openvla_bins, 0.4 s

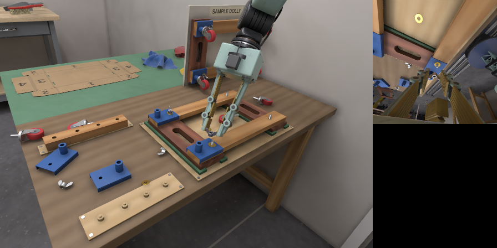R 85 7 701, -35 93 6, 84 34 -42, 36. Base. Camera 1297, 7 -84 -54

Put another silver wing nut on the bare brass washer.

133 135 136 123 120 126 38 128 128 128
